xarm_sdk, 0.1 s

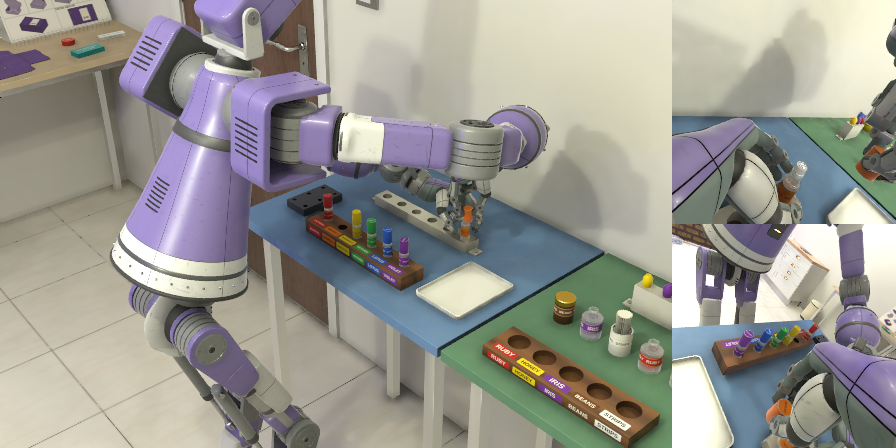R 458 -239 950, 0 0 -100, -52 85 0, 12, tips 15 33 124, 24 61 125, 6 60 125, -10 43 56. L 503 -189 870, -33 -78 -53, -92 39 0, 35, tips 14 -22 124, 24 -71 125, 6 -71 125, -10 -40 66. Base. Camera -742 -1316 1868, 53 68 -51, 78 -63 -3
right.set_servo_cartesian([457.9, -238.9, 950.4, -180.0, -0.3, -148.7])
right.set_gripper_position(104)
right.move_thumb(15.4, 33.5, 123.8)
right.move_index(23.6, 60.7, 125.3)
right.move_middle(5.9, 59.7, 125.0)
right.move_ring(-10.2, 42.8, 55.9)
left.set_servo_cartesian([502.6, -189.5, 869.6, 179.9, -57.7, -112.6])
left.set_gripper_position(307)
left.move_thumb(14.5, -21.7, 123.9)
left.move_index(23.9, -71.4, 125.2)
left.move_middle(6.2, -71.3, 125.3)
left.move_ring(-9.8, -40.0, 66.2)
base.move(0.0, 0.0, 0.0)

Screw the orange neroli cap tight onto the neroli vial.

right.set_servo_cartesian([487.4, -206.9, 947.9, -179.7, 0.2, -141.6])
right.set_gripper_position(4)
right.move_thumb(17.3, 53.2, 116.9)
right.move_index(21.9, 49.9, 121.2)
right.move_middle(5.5, 49.1, 120.1)
right.move_ring(-10.1, 42.4, 56.0)
left.set_servo_cartesian([502.5, -189.5, 869.7, 179.9, -57.8, -112.6])
left.set_gripper_position(309)
left.move_thumb(14.7, -21.2, 123.9)
left.move_index(24.2, -71.7, 125.3)
left.move_middle(6.2, -71.5, 125.4)
left.move_ring(-9.8, -40.0, 66.3)
base.move(0.2, -0.1, 0.0)
